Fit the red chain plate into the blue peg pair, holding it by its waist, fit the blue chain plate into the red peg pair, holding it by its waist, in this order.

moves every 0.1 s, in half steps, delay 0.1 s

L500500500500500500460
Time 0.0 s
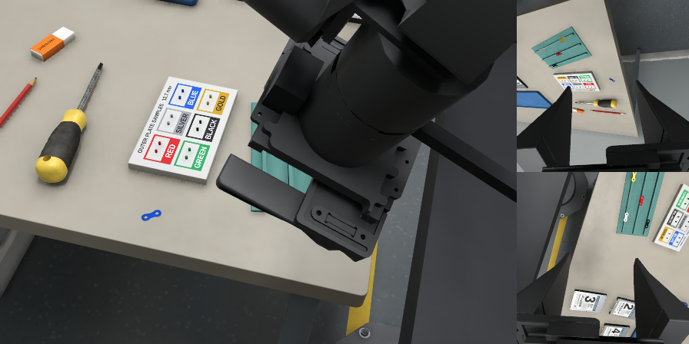C551 R545590393486598485401486501075 L522590319481591537466529411075

L494504512500506504460
L484512532502516512460
L476522558504530520474
L470532582504544528500
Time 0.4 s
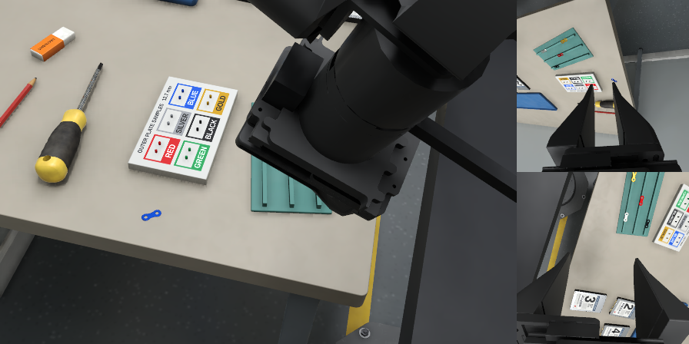C551 R545590393486598485401486501075 L522591322482590538461529413014

L469540602504556532500
L471546614506566536500
L471548622506572538500
L473548626506576540500
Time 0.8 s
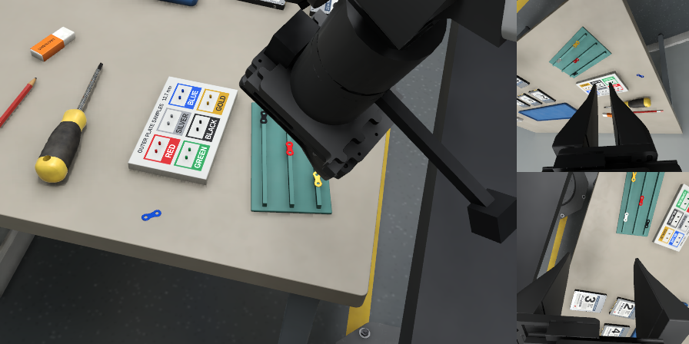C551 R545590393486598485401486501075 L521599337485589544435524428014

L475546630506578538500
L481546632508580536500
L483546630508580534500
L485548624508578534500
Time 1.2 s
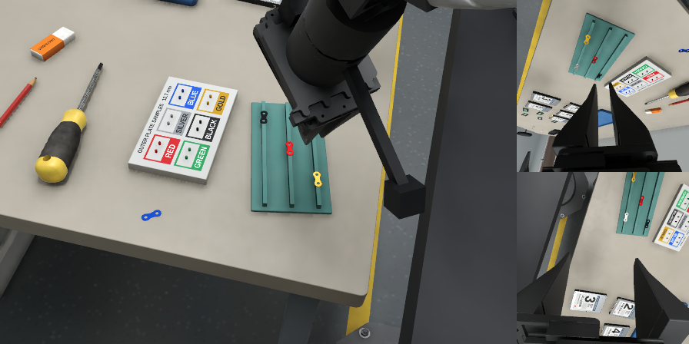C551 R545590393486598485401486501075 L520607354491587548411514457014

L487550614508574530500
L486554600508566528500
L488558576506552522500
L492560550504536516500
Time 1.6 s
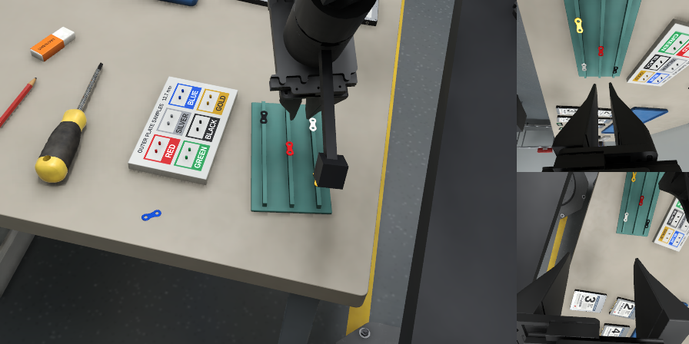C551 R545590393486598485401486501075 L520616368497586550401504487014

L496554526504522510500
L500544510502514504500
L502530504
hold
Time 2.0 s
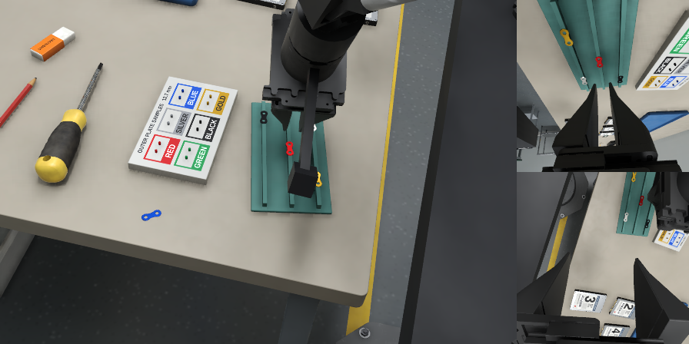C551 R545590393486598485401486501075 L519624369499587549400501496014

hold
hold
L500502506502502500500
hold
hold
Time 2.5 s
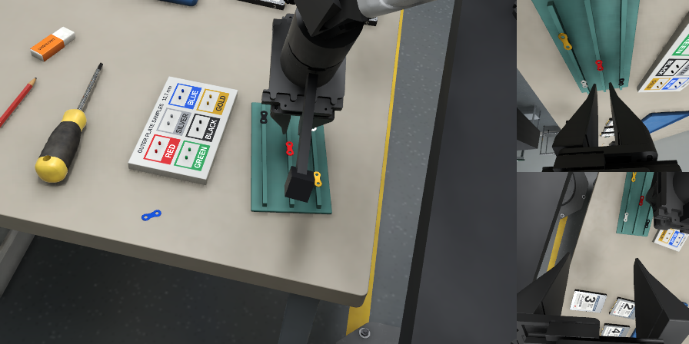C551 R545590393486598485401486501075 L519625370499587550400500496014

hold
hold
L502506508502500498500
L502512514504498498500
L502518516506498496500
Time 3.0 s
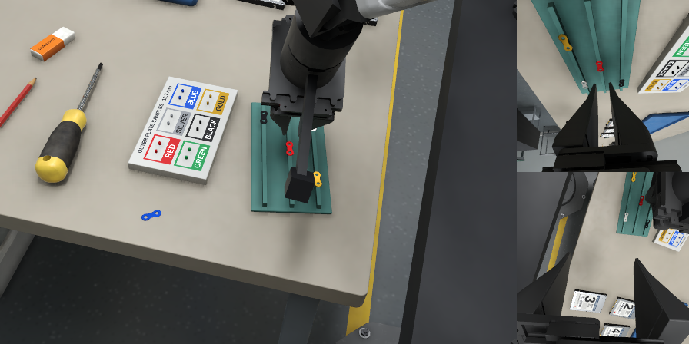C551 R545590393486598485401486501075 L519626370499587549400501496014

L500520518506496496500
L502522516506496496500
L502522516506496496500
L502522514506496496500
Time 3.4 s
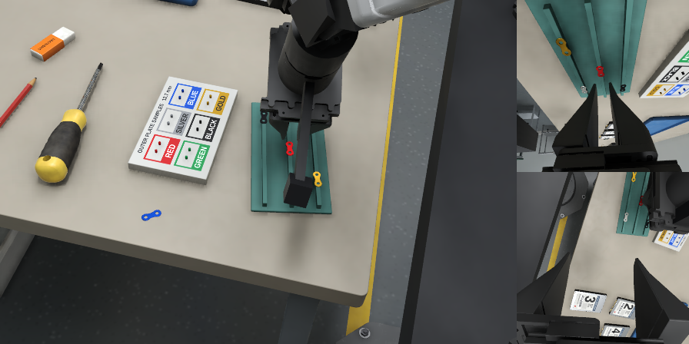C551 R545590393486598485401486501075 L520629371499586550400502495014

L502522512
L502518510504498496500
L502516508
L504512506
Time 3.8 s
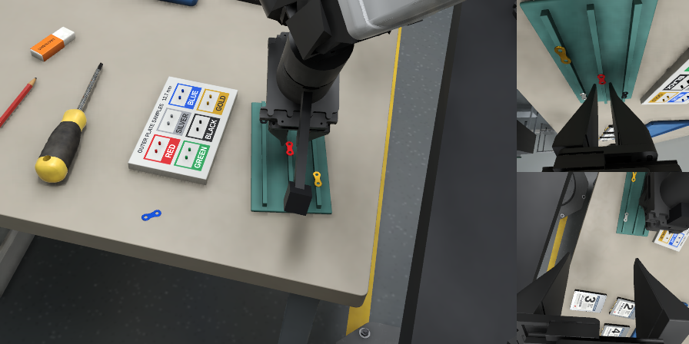C551 R545590393486598485401486501075 L520632372500586551400503494014

L504510502502498498500
hold
L502504504
hold
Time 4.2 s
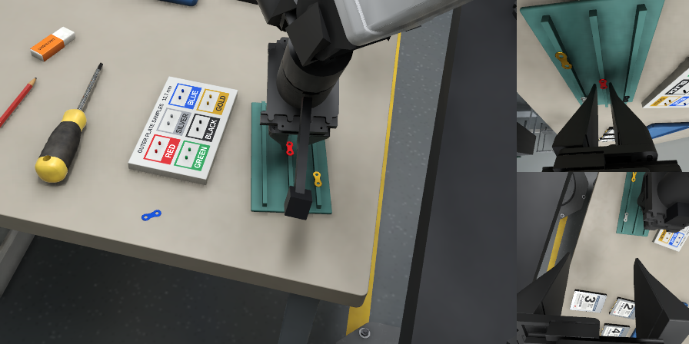C551 R545590393486598485401486501075 L520633372500586551400504494014

hold
hold
L498498502502498500500
L494494502502496502500
hold
L494494504
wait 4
L494494504502496504500
hold
hold
hold
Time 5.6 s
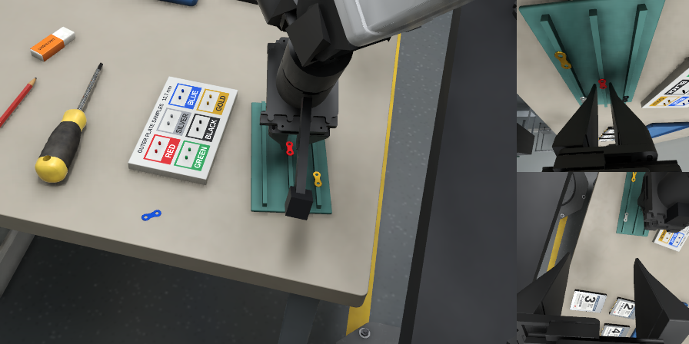C551 R545590393486598485401486501075 L520633372499586551400503493014

hold
hold
L496496502500498502497
hold
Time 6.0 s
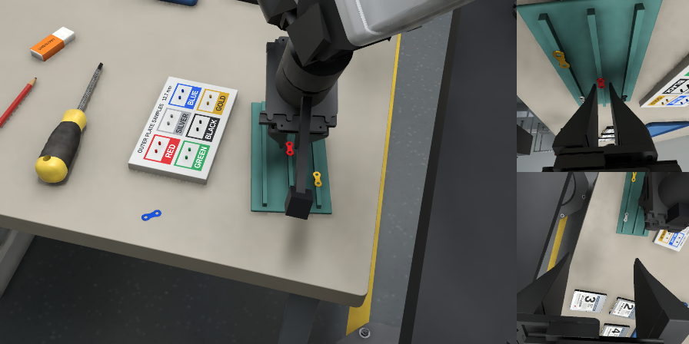C551 R545590393486598485401486501075 L519633372498586551400502492011

L496496502500498500497
hold
L498496502
hold
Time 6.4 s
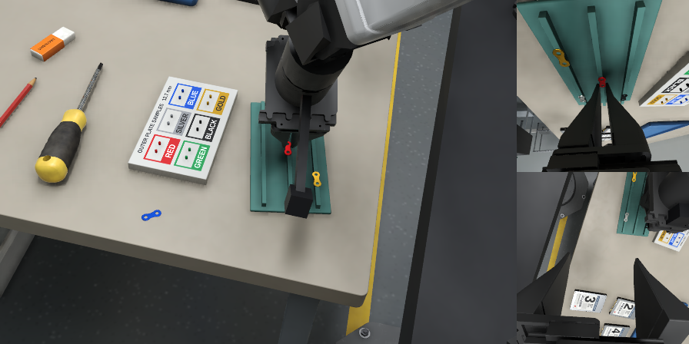C551 R545590393486598485401486501075 L519632372498586552400502492007

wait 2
L502504498498504500504
L506508496496506498500
L506508494
L506506494496506498500
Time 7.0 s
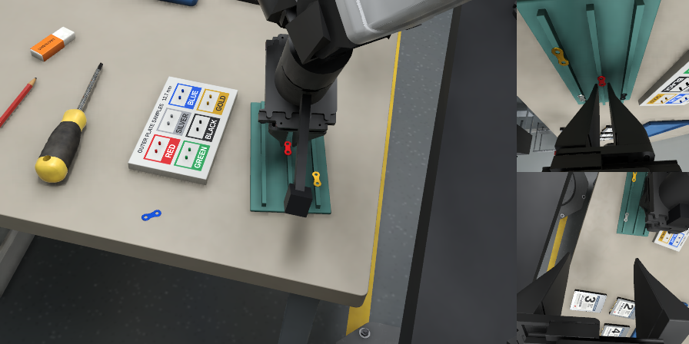C551 R545590393486598485401486501075 L519632372498586551400502493011

hold
hold
L504502498
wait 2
L502502498500502500497
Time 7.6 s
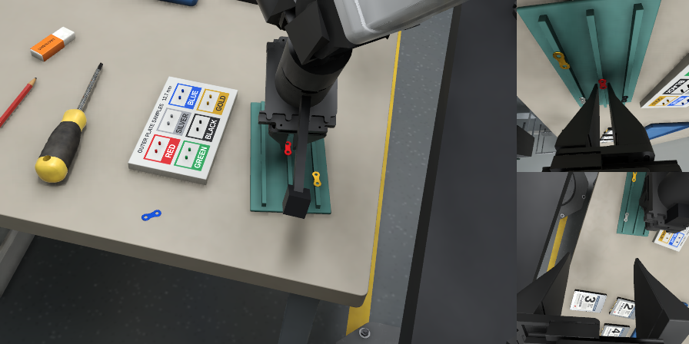C551 R545590393486598485401486501075 L519633372499586550400502494011

hold
L502502498500500500500
L502502498500500500497
hold
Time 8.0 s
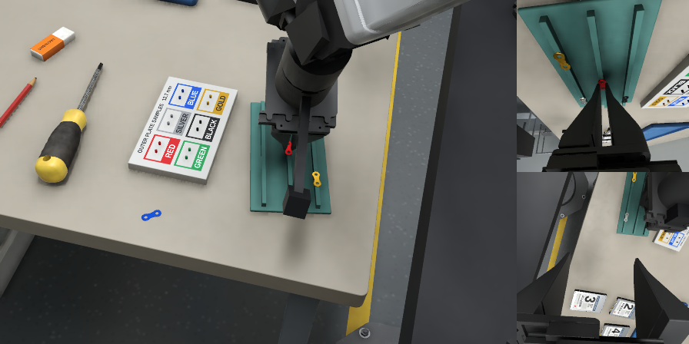C551 R545590393486598485401486501075 L520633372499586551400503494005

L500504498
hold
hold
hold
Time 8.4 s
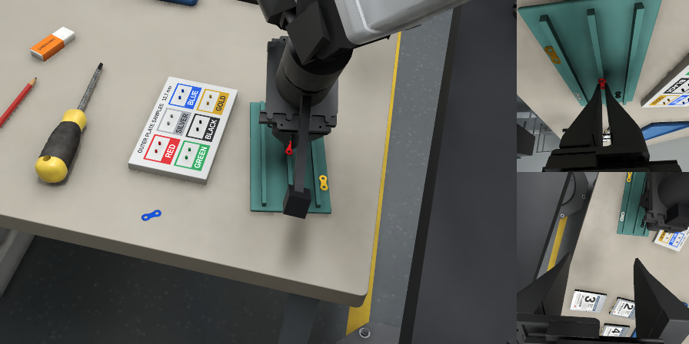C551 R545590393486598485401486501075 L519633372499586551400503494005

L504496496498502498507
L506488496
L506480498500502498500
L506476500
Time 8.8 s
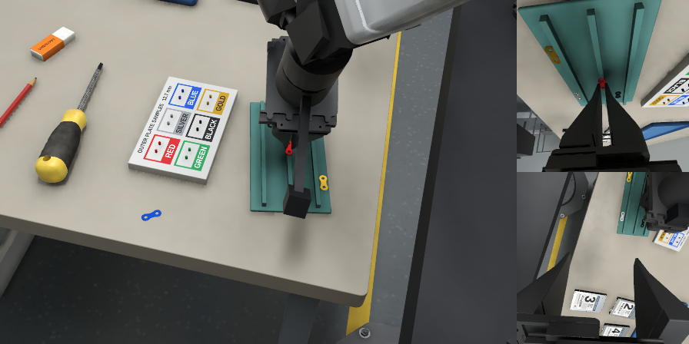C551 R545590393486598485401486501075 L520632372499586551400503494005

L504480500
L504488500
hold
hold
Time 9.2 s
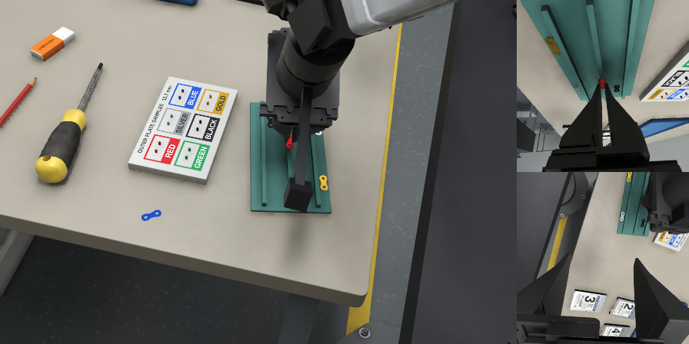C551 R545590393486598485401486501075 L520630372499586551400503494005

L504482492496502500500
L498470490494504502500
L474462502494506510500
L444466518494512516500
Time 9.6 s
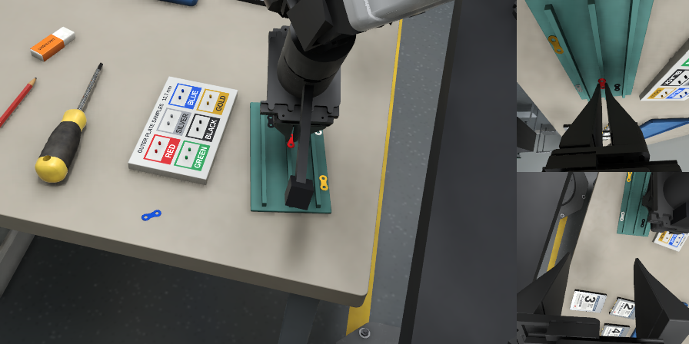C551 R545590393486598485401486501075 L519627372499586551400502495005

L414480536494516524500
L392494551494520528500
L386504555492524530500
L386508555492526532500
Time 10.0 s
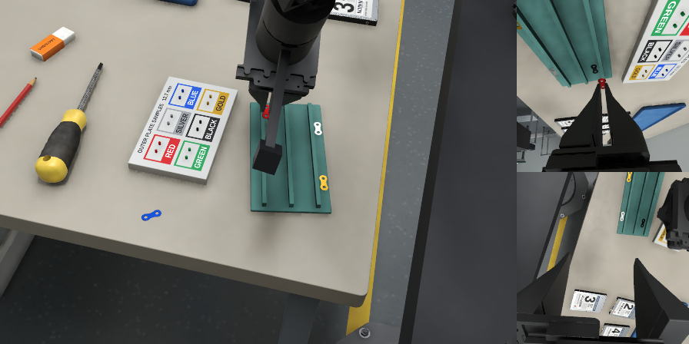C551 R545590393486598485401486501075 L507623379493586551400492500005

L394510551494524530500
L406512544494522528500
L424518536496518524500
L442526528498514518500
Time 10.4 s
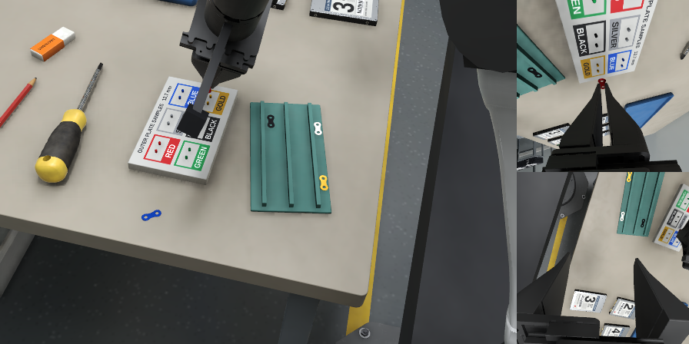C551 R545590393486598485401486501075 L491624388486585551403479509005

L464532512496510512500
L480532504
L490522500498504504500
hold
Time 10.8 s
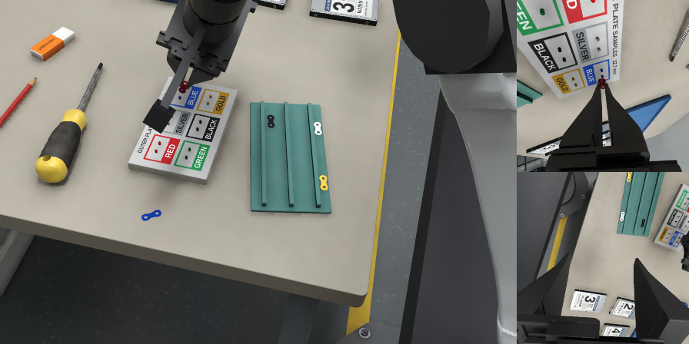C551 R545590393486598485401486501075 L487628389485585550404475514005

hold
hold
hold
L498508506502504502500
L498512510504504502500
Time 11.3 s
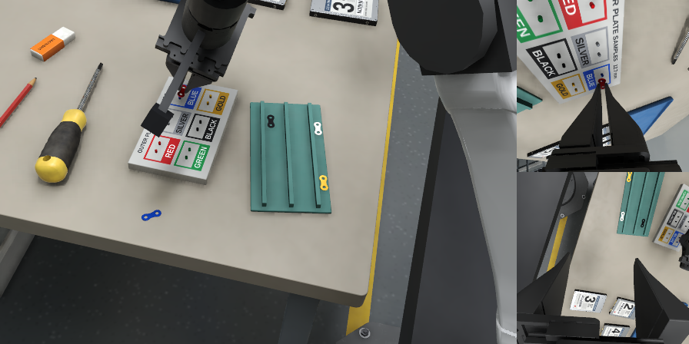C551 R545590393486598485401486501075 L486629389485585550404475514005

L500516512506504500500
L500516512506504500500
L500512510
L500510510504504500500
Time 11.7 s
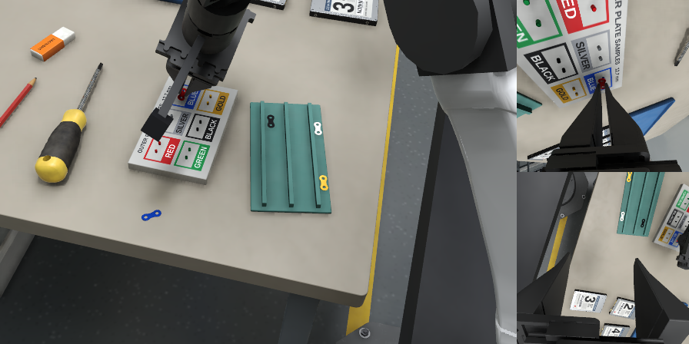C551 R545590393486598485401486501075 L487631390485585551404474515005

hold
hold
hold
hold
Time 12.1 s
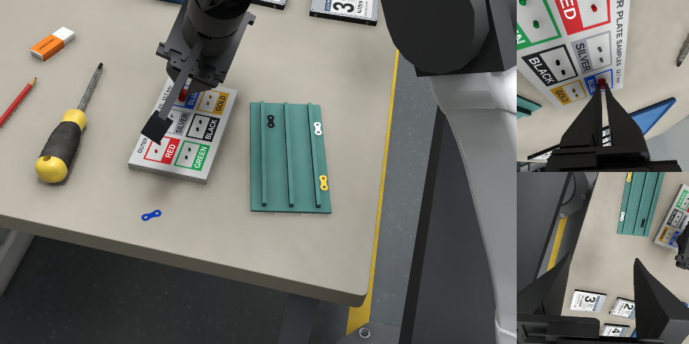C551 R545590393486598485401486501075 L487632390486584552405474515005

hold
L496494508504504502500
L496488508
L498492508
L500498504502504500500
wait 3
L500500504
hold
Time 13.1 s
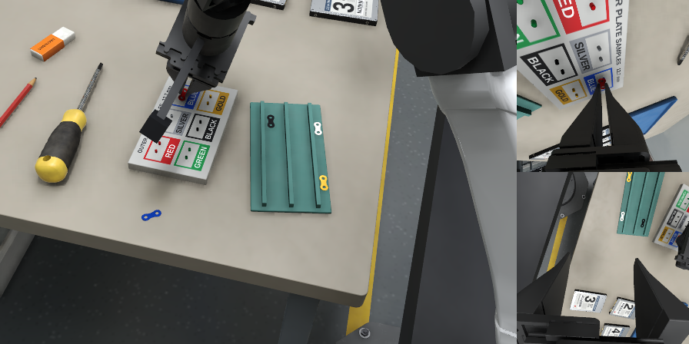C551 R545590393486598485401486501075 L487632391486584552405474516005

hold
L496492506502498502500
L492488508504496502500
L492494506
L494502502502496500500
L496506500
L498508500
L498510500500498500500
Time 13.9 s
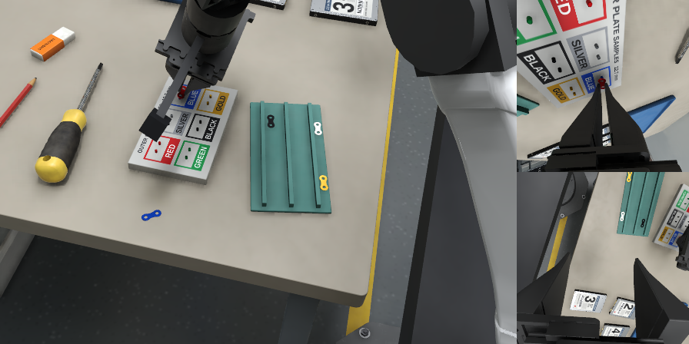C551 R545590393486598485401486501075 L486632391486584553405474515005

L496510500
L494508498498498502500
L492504498496500504500
L492504502498502502500
